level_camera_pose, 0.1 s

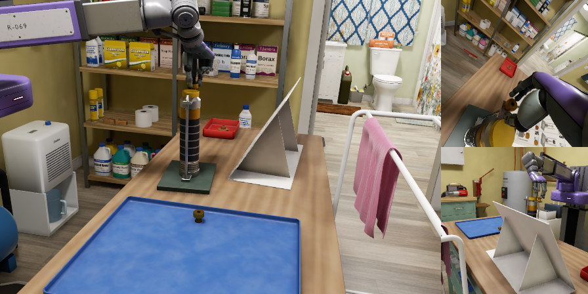R -69 218 1138, 0 100 0, 30 0 95, 33, tips 16 24 122, 24 71 123, 6 71 123, -9 32 78, -18 32 70. Base. Camera 503, 2 34 94, 100 -5 0
R483554535500600500530500595033t500500500i500500500m500500500r500500500l500500500 B500500500

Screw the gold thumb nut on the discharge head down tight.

R483554535500600500530500595028t499503500i500497500m500496500r500500499l500500501
